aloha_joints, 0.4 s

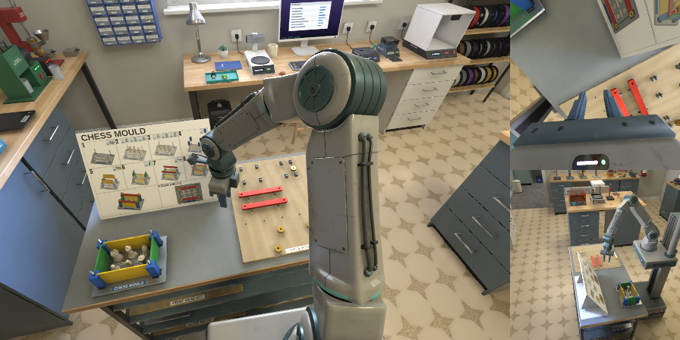R joints 11 35 38 111 -30 44 -24, 503 157 127, 0 0 -100, 94 -35 0, 32. Torso joints 593. Base. Camera 4 138 747, 70 -10 -71, -15 -99 0
[0.184, 0.605, 0.670, 1.945, -0.528, 0.770, -0.421, 0.29, 0.593, 0.000, 0.000, 0.000]

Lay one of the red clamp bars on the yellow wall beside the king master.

[0.444, 0.664, 0.744, 1.916, -0.616, 0.806, -0.879, 0.29, 0.593, 0.000, 0.000, 0.000]
